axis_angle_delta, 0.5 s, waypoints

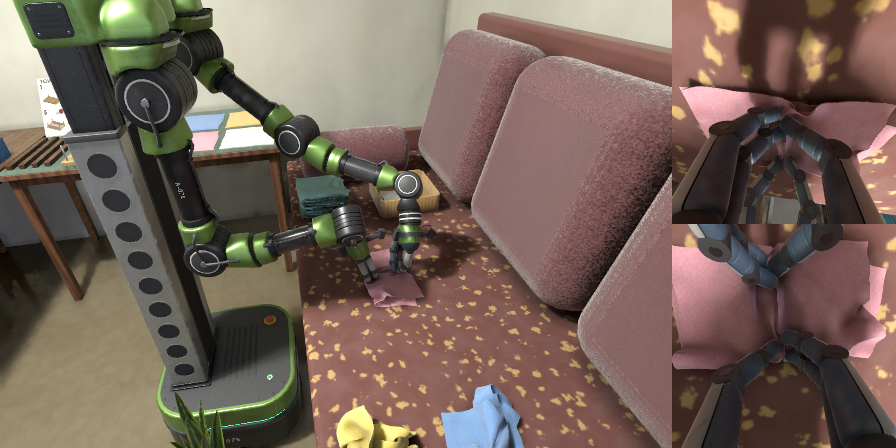R 494 -204 721, 32 -3 -95, 13 -99 8, 0, tips 0 -11 147, 12 5 148, -12 7 148. L 579 -188 720, -20 4 -98, 9 -99 -6, 0, tips 0 4 145, 12 -10 146, -12 -2 147. Base. Camera 322 -1043 1454, 9 83 -55, 99 -14 -5

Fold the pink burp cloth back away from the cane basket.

right position: 0.0 0.0 -0.3; rotation: 0.71 0.70 -0.02 0.1; thumb: 0.0 2.8 -1.7; index: 0.0 -2.4 -1.3; middle: 0.0 -2.1 -1.2
left position: 0.0 0.0 -0.2; rotation: -0.29 0.95 -0.06 0.1; thumb: 0.0 -2.5 -1.6; index: 0.0 2.0 -0.9; middle: 0.0 2.2 -1.2
base: 0.0 0.0 0.0
